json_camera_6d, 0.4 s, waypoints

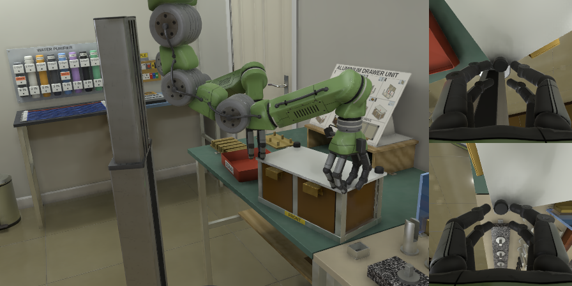R 345 107 1045, 6 95 30, 91 -17 37, 33, tips 19 -24 147, 18 24 146, -18 23 146, -18 -23 146. L 137 33 1322, 6 95 30, 0 31 -95, 33, tips 19 24 146, 18 -24 146, -18 -20 145, -18 20 145. Base. Camera 621, -6 -95 -30
{"right": {"position": [0.345, 0.107, 1.045], "rotation": [-0.407, -0.258, 0.876, 0.912, -0.172, 0.373], "gripper": 0.033, "thumb": [0.019, -0.024, 0.147], "index": [0.018, 0.024, 0.146], "middle": [-0.018, 0.023, 0.146], "ring": [-0.018, -0.023, 0.146]}, "left": {"position": [0.137, 0.033, 1.322], "rotation": [0.998, -0.058, -0.018, 0.001, 0.305, -0.952], "gripper": 0.033, "thumb": [0.019, 0.024, 0.146], "index": [0.018, -0.024, 0.146], "middle": [-0.018, -0.020, 0.145], "ring": [-0.018, 0.020, 0.145]}, "base": [0.000, 0.000, 0.000]}

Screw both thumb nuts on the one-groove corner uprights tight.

{"right": {"position": [0.355, 0.104, 1.057], "rotation": [-0.972, -0.012, 0.236, 0.228, -0.311, 0.923], "gripper": 0.033, "thumb": [0.019, -0.025, 0.147], "index": [0.018, 0.024, 0.147], "middle": [-0.018, 0.024, 0.146], "ring": [-0.018, -0.024, 0.147]}, "left": {"position": [0.145, 0.037, 1.308], "rotation": [0.602, -0.278, 0.748, 0.796, 0.138, -0.589], "gripper": 0.032, "thumb": [0.019, 0.024, 0.146], "index": [0.018, -0.025, 0.146], "middle": [-0.018, -0.023, 0.146], "ring": [-0.018, 0.024, 0.146]}, "base": [0.000, 0.000, 0.000]}
